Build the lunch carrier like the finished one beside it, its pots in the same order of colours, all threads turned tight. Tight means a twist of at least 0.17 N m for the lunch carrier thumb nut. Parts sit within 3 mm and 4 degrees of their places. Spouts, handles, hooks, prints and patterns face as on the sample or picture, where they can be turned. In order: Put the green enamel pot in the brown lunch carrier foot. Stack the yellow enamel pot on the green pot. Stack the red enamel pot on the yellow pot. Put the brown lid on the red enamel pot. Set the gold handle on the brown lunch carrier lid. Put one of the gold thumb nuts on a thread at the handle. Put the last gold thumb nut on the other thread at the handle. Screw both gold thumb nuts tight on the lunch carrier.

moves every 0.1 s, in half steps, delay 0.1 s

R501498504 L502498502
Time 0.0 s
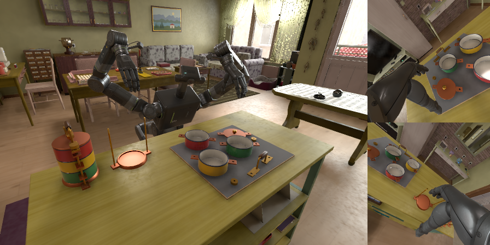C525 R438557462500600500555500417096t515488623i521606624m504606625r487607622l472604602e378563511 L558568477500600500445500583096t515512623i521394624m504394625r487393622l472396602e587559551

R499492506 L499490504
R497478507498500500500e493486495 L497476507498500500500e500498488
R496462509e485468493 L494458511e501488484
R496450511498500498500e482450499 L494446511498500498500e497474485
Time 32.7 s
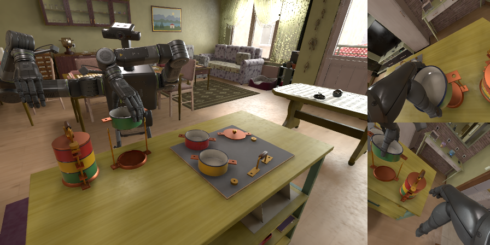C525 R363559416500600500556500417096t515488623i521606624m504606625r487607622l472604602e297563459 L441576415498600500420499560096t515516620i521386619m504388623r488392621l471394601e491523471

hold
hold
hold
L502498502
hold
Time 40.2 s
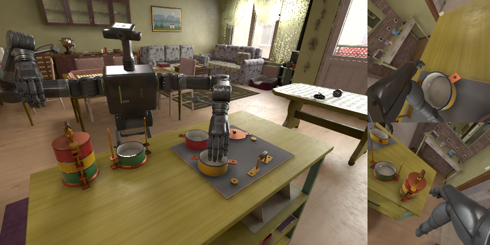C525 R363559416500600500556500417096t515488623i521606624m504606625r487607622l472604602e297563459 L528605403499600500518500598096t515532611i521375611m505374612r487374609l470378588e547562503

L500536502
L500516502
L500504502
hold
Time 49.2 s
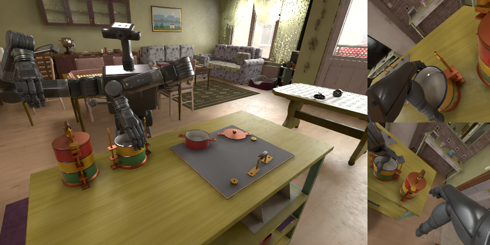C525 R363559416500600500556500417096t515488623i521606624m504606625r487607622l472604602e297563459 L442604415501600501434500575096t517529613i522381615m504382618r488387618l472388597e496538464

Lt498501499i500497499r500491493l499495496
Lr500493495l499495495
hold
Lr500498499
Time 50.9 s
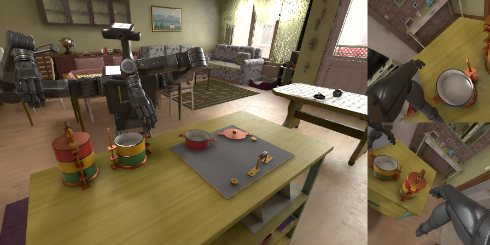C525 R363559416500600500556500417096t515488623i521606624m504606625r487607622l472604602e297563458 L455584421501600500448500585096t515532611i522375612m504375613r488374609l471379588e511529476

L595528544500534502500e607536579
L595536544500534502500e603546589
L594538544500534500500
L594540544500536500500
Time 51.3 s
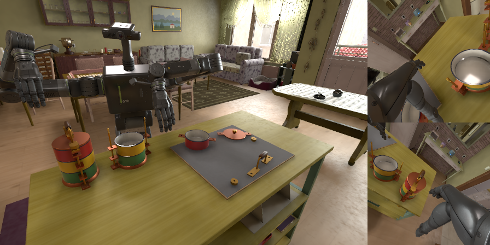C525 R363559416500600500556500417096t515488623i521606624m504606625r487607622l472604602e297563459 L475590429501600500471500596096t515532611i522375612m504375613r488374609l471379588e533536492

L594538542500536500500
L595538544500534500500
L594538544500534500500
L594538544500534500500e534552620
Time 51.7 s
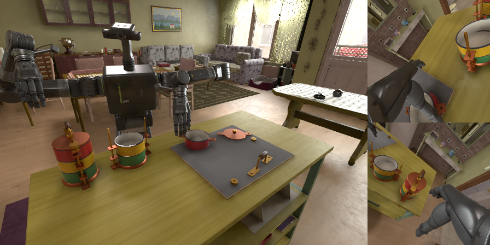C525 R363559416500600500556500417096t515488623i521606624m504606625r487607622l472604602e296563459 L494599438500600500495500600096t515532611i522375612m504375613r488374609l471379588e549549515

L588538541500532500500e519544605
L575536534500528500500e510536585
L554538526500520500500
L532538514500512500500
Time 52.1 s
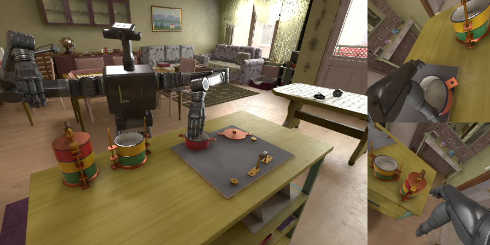C525 R363559416500600500556500417096t515488623i521606624m504606625r487607622l472604602e297563459 L511607445500600500517500599096t515531611i522375612m504375613r488374609l471379588e554559536

L515528507
L504514503
hold
L500500500
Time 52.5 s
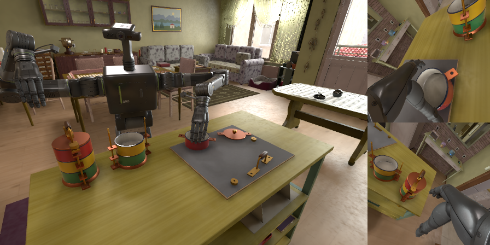C525 R363559416500600500556500417096t515488623i521606624m504606625r487607622l472604602e297563459 L514612447500600500520500598096t515531611i522375612m504375613r488374609l471379588e554562541

hold
L500498502
hold
L500498502t500498502i500505503m500503502r500503502l501503503
L500508500t500495503i500507505m500505504r500505504l501505505
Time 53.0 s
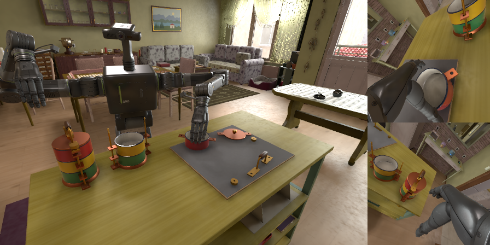C525 R363559416500600500556500417096t515488623i521606624m504606625r487607622l472604602e297563459 L514612447500600500520500598096t515531611i522375612m504375613r488374609l471379588e554562541

L500518502m500505504r500505504
L500520502t500497502i500505504m500505504r500505504l500504504
L500516502i500506504m500505504r500505504l500504504
L500508500i500506504m500505504r500505504l500505504
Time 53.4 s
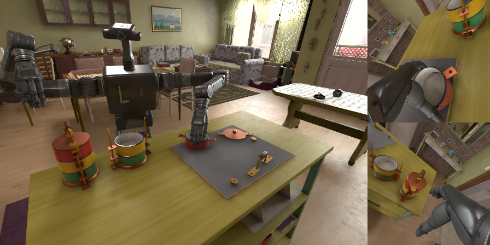C525 R363559416500600500556500417096t515488623i521606624m504606625r487607622l472604602e297563459 L514615447500600500520500598096t515527614i521382617m504381618r488380613l472384593e555563540

L500504502t500498501i500502501m500506503r500506504l500505504
Lt500496502m500506503r500506504l500504503
Lt500499501m500506503r500507503l500505503
Lt500502499m500505503r500507503l500504503
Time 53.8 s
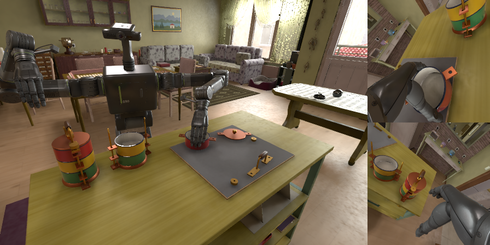C525 R363559416500600500556500417096t515488623i521606624m504606625r487607622l472604602e297563459 L513616447500600500520500598096t515524616i522385619m504388622r488387619l472390598e555563540

Lt500496502i499504502m500501500r500504502l500503502
Lt500483506i499509503m500503499
Lt501473509i499514505m500505500r500503501
Lt500475507i500515505m500508501r500506501
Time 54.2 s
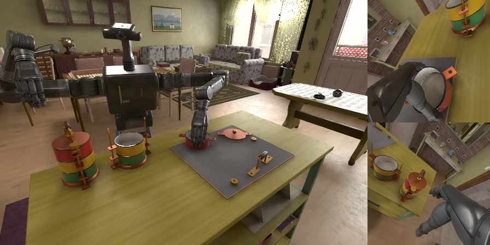C525 R363559416500600500556500417096t515488623i521606624m504606625r487607622l472604602e297563459 L513616447500600500520500598096t515521618i521387620m504389623r488392621l472395602e555563540

Lt500479505i500515505m500510502r500507502
Lt499479505
Lt498480504i499516505
Lt497481504r501508502
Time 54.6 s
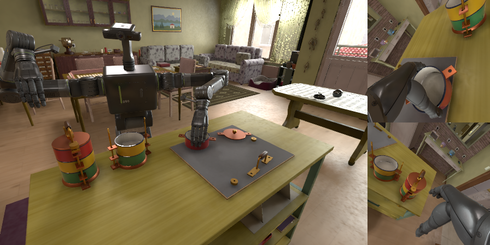C525 R363559416500600500556500417096t515488623i521606624m504606625r487607622l472604602e297563459 L514616447500600500520500598096t516517620i521387620m503388623r487391621l472395602e555563540

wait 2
L500498500
L498486500t496482504i500517505m501511502
L498470498
L494438497498498500500
L489410496498496500500
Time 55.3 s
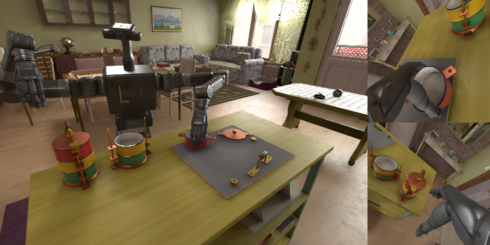C525 R363559416500600500556500417096t515488623i521606624m504606625r487607622l472604602e297563459 L513614447500600500520500598096t516517620i522388620m504388623r488391621l472395602e555563540

L475396491500492500500t495482504e499462473
L462392485500486500500e492450456
L447396478500482500500e489442441
L436406474500476500500e479432427
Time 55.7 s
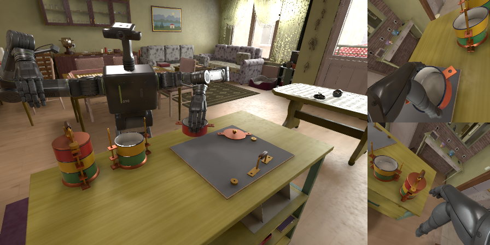C525 R363559416500600500556500417096t515488623i521606624m504606625r487607622l472604602e296563459 L509594445500600500514500599096t515518620i522388620m504388623r488391621l472395602e554556535

L423416467500472500500t496483503m501511502r501509502
L415428464500468500500
L408440460500466500500
L404444458500464500500e429414403
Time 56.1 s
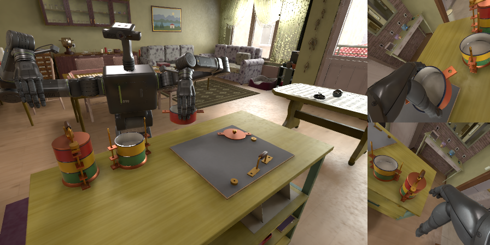C525 R363559416500600500556500417096t515488623i521606624m504606625r487607622l472604602e297563459 L494577438500600500495500600096t515517620i522388620m504388623r488391621l472395602e548541519

L402448459500464500500t495485503m501512502
L402450459498464500500
L402452459498464500500
L404452460500464500500
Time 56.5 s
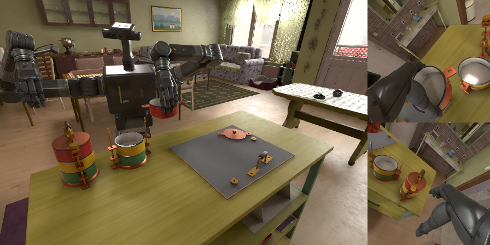C525 R363559416500600500556500417096t515488623i521606624m504606625r487607622l472604602e297563459 L474567429500600500470500595096t515517620i522388620m504388623r488391621l472395602e531525499

L402462459500462500500e376448434
L401476461498464500500t495486503e373460442
L413504465498468500500e388482446
L428532470500474502500e410504451
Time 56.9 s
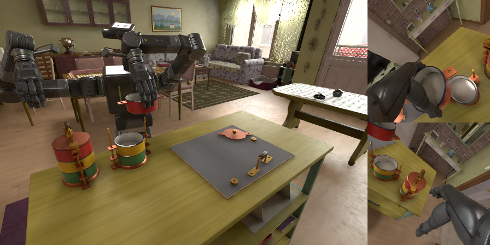C525 R363559416500600500556500417096t515488623i521606624m504606625r487607622l472604602e297563459 L453560420501600500446500584096t515517620i522388620m504388623r488391621l472395602e506515485

L451562479500480502500e439520456
L470578488498488500500e464528463
L487570495498494500500e483526472
L496552501e491518482
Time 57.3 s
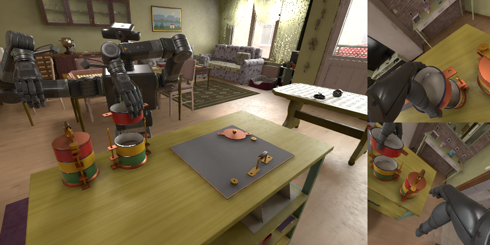C525 R363559416500600500556500417096t515488623i521606624m504606625r487607622l472604602e297563458 L441571415500600500434500575096t515518620i522388620m504388623r488392621l472395602e493518476

L499526504
L499508504
hold
Lt496486503i498517505r501510503
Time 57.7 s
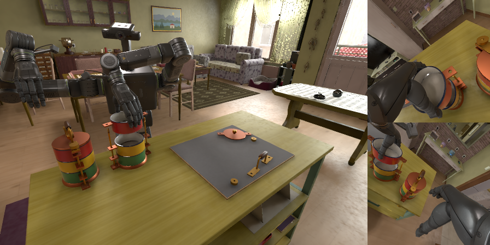C525 R363559416500600500556500417096t515488623i521606624m504606625r487607622l472604602e297563459 L441579415500600500433500574096t515518620i522388620m504388623r488392621l472395602e492520474

hold
hold
L504502503500500502500t497486503m501512502r501511503
L506508503
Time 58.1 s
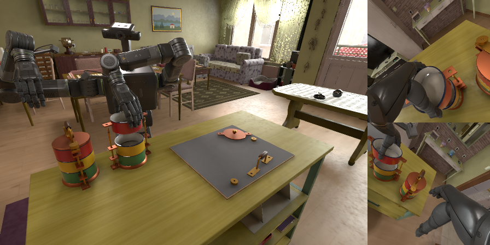C525 R363559416500600500556500417096t515488623i521606624m504606625r487607622l472604602e297563459 L440579415500600500433500574096t515518620i521388620m504388623r488392621l472395602e492520473

L506512501502500502500
L504512501
L502510502500500502500
L501510504
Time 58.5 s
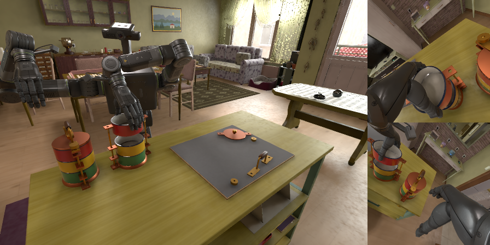C525 R363559416500600500556500417096t515488623i521606624m504606625r487607622l472604602e297563459 L441582414499600500433499574096t516518620i521388620m504389623r488392621l472395602e493522473

hold
L502502502
hold
hold
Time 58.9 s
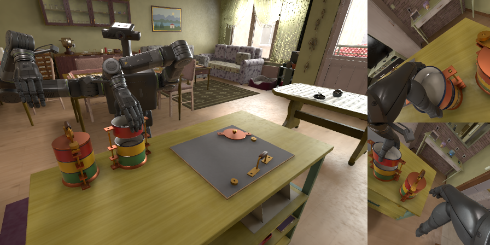C525 R363559416500600500556500417096t515488623i521606624m504606625r487607622l472604602e297563459 L441583415498600500433499574096t516518620i521388620m504389623r488392621l472395602e494522472

hold
L499506504
L499518504500500498500
L499532504
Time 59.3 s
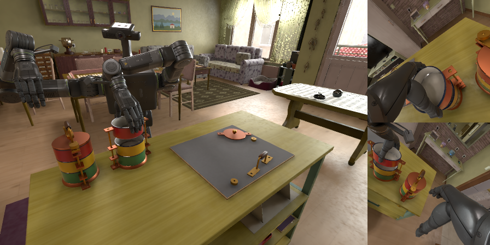C525 R363559416500600500556500417096t515488623i521606624m504606625r487607622l472604602e297563459 L441585415498600500433499574096t516518620i521388620m504389623r488392621l472395602e494523472

L501536504500502498500
L501530504500502498500t495485503i499517505
L502516502
L502506502
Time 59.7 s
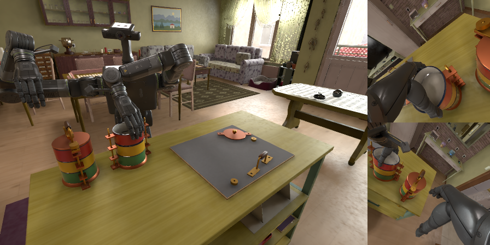C525 R363559416500600500556500417096t515488623i521606624m504606625r487607622l472604602e297563459 L441592415500600501434500575096t516518620i521388620m504389623r488392621l472395602e493526470

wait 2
Lt498488503i500513504m501509501r501508502
Lt499496501i500504502m500503501r500503501
Lt500501500i500499500m500499500r500499500e494496501
Lt499501499i500499499m500499499r500499499l500498499
